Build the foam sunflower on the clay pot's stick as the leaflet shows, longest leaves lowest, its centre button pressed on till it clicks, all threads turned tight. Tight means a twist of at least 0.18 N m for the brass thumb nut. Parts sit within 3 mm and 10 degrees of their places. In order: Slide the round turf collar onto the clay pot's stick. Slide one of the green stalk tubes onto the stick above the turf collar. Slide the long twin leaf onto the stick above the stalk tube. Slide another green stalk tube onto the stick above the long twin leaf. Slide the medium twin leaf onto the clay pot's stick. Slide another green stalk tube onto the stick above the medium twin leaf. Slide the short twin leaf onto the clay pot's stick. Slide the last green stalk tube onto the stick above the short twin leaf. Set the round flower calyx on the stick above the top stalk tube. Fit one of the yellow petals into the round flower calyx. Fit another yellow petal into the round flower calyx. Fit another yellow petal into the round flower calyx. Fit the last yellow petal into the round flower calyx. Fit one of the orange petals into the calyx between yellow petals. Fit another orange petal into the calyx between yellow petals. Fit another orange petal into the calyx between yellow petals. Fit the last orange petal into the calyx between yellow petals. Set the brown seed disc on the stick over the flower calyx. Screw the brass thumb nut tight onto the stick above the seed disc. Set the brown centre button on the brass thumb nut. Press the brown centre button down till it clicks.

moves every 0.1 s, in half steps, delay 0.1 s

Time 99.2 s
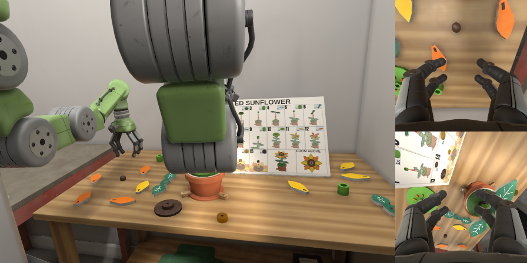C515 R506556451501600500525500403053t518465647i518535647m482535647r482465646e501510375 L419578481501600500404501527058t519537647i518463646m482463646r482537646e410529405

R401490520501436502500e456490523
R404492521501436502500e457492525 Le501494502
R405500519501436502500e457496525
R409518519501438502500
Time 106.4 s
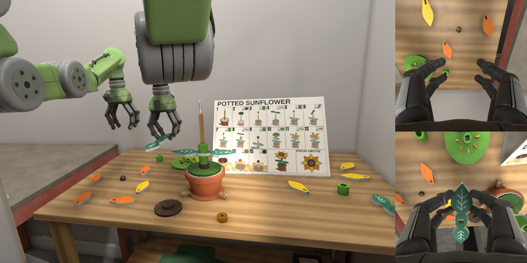C515 R464555460500600500596500472028t519480647i518524646m482525646r482477646e480491384 L419548481501600500404501527058t519537647i518463646m482463646r482537646e410500405

hold
hold
hold
hold
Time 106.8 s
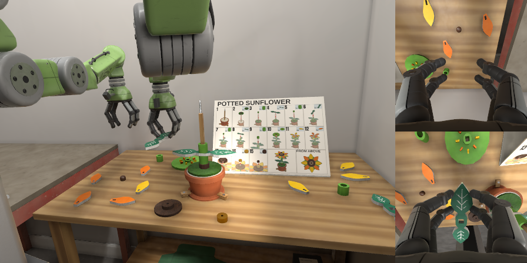C515 R464554460500600500596500472028t519480647i518524646m482525646r482477646e480489384 L419547481501600500404501527058t519537647i518463646m482463646r482537646e410498405

R513480494500498500500
R528462493
R547440491501498502500
R559428490500496500500t499508497i501490497m501489497r501510497
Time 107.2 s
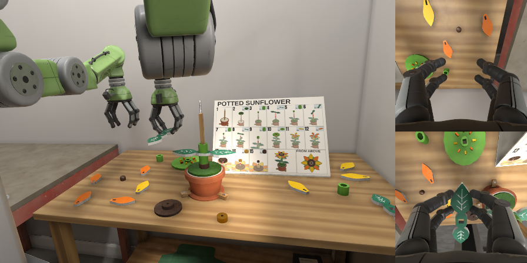C515 R467549460500600500596500472028t519480647i518524646m482525646r482477646e481488383 L419547481501600500404501527058t519537647i518463646m482463646r482537646e410497405

R568414490t499509497i501489497m501487497r501512497e530470497
R570408489498496501500t499510497i501487496m501486496r501513496e533466504
R573406490498496501500i501487496m501486496r501513496
R571408491i501487496m501485496r501513496e533454509
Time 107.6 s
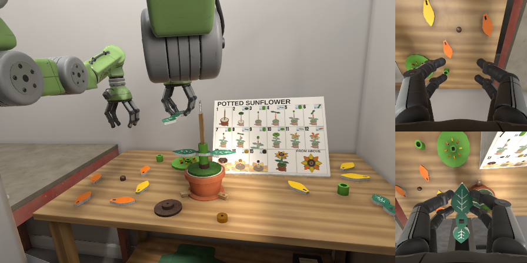C515 R481532458499600501597501475028t518480647i518524646m482525646r482477646e488483381 L419547481501600500404501527058t519537647i518463646m482463646r482537646e410497405

R566414491499496498500i501487496m501486496r501512496e530452508 Le502502504
R560422491e527460511
R545456492
R526490494
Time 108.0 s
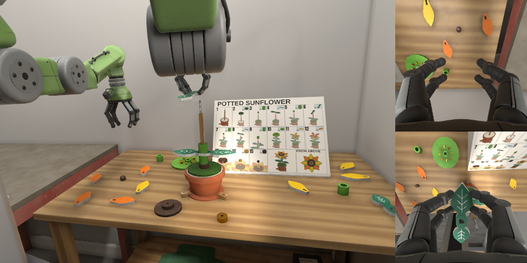C515 R494516457500600501597501477028t518480647i518524646m482525646r482477646e494474381 L419547481501600500404501527058t519537647i518463646m482463646r482537646e410497405

R511504495497498499500
hold
hold
hold
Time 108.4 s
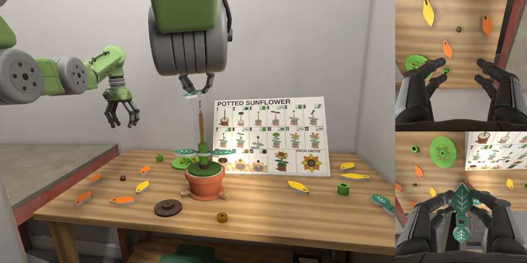C515 R496516457500600500598500478028t518480647i518524646m482525646r482477646e495474382 L419547481501600500404501527058t519537647i518463646m482463646r482537646e410497405

hold
R506498480
R510500464500498500500
R513500452
R514500449500496500500
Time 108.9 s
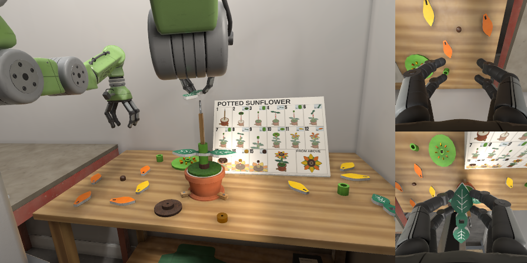C515 R496516454500600500598500479028t518480647i518524646m482525646r482477646e496475379 L419547481501600500404501527058t519537647i518463646m482463646r482537646e410497405

R514500449
R514502454497496499500
R510504469497498499500
R506510484
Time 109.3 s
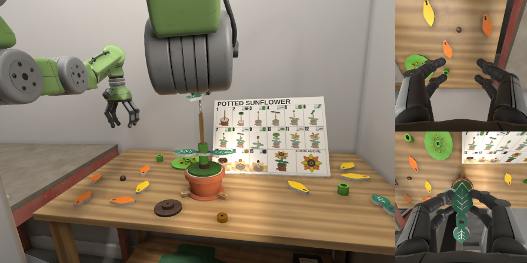C515 R499516444500600501598500481028t518480647i518524646m482525646r482477646e497477370 L419547481501600500404501527058t519537647i518463646m482463646r482537646e410497405

R502520495
R501530497
R501540497
R500546496
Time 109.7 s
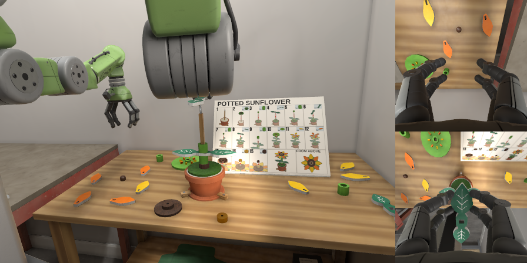C515 R500520443501600500598499481028t518480647i518524646m482525646r482477646e497480369 L419547481501600500404501527058t519537647i518463646m482463646r482537646e410497405

R502540495
R500526496
R501516497
R501512497
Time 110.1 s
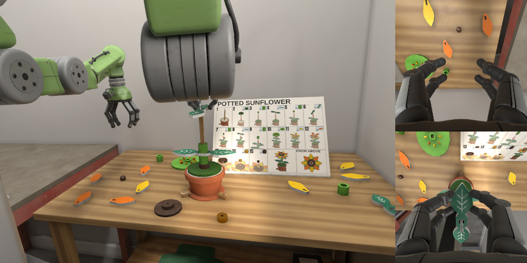C515 R500528442501600499598499481028t518480647i518524646m482525646r482477646e497486368 L419547481501600500404501527058t519537647i518463646m482463646r482537646e410497405

hold
hold
hold
R501516497
